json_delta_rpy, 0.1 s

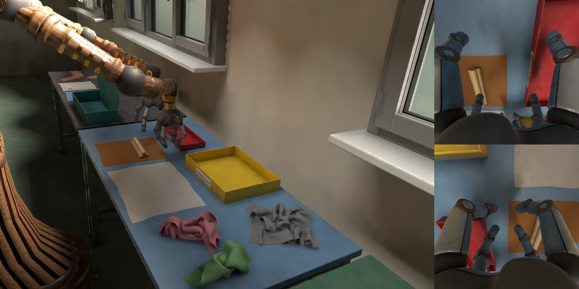R 705 -109 79, 0 0 -100, -66 75 0, 60, tips 0 -39 179, 40 0 179, 0 40 179, -40 0 179. L 713 137 94, 0 0 -100, 75 66 0, 195, tips 0 111 179, 109 0 179, 0 -109 179, -109 0 179. Base. Camera 49 -1652 808, 48 78 -40, 87 -50 6

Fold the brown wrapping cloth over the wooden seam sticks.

{"right": {"position": {"x": 0.1, "y": 0.2, "z": -0.5}}, "left": {"position": {"x": 0.4, "y": -0.4, "z": -0.5}, "thumb": {"thumb_x": 0.0, "thumb_y": -2.8, "thumb_z": -0.2}, "index": {"index_x": -1.3, "index_y": 0.0, "index_z": 0.1}, "middle": {"middle_x": 0.0, "middle_y": 1.0, "middle_z": -0.6}, "ring": {"ring_x": 1.2, "ring_y": 0.0, "ring_z": 0.1}}}
